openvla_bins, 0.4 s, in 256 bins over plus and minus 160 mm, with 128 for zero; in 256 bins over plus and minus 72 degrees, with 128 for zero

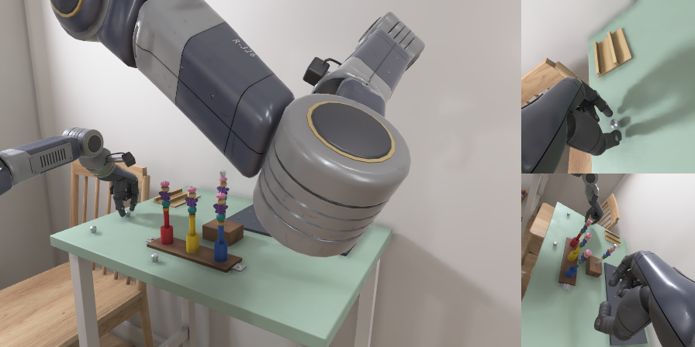R 57 -16 643, -13 91 38, -63 -38 68, 14, tips 17 27 106, 17 67 108, 6 44 74, -10 40 66, -21 39 59. L -363 96 1033, -2 96 29, -31 27 -91, 12, tips 15 -28 125, 15 -66 126, 6 -44 74, -10 -40 66, -22 -39 60. Base. Camera 391, 2 -97 -26

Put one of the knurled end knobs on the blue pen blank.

128 128 128 128 128 128 37 128 128 128 128 128 128 128 128 128 128 128 128 128 128 128 128 131 129 128 128 128 27 128 126 128 128 130 128 128 128 128 128 128 128 128 128 128 128 128 128
